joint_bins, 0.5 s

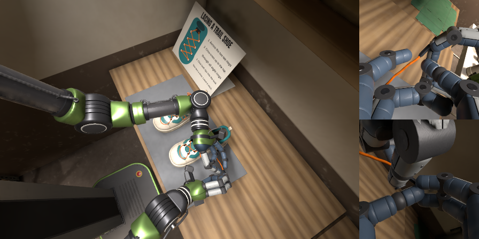R joints -17 -23 112 -13 -36 40, 527 -163 223, 99 -14 3, -7 -33 94, 0, tips 0 -3 128, 12 5 131, -12 4 130. L joints -15 18 68 86 -103 35, 522 -124 212, 10 -88 -45, -84 -32 44, 0, tips 0 11 146, 12 -17 146, -12 22 98. Torso joints 743. Base. Camera 361 -136 800, 19 37 -91, 89 -45 0

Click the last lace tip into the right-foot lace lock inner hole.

128 128 128 128 128 128 0 128 128 128 128 128 128 128 128 128 128 129 126 128 128 127 0 128 125 127 128 131 128 128 128 128 128 128 128 128
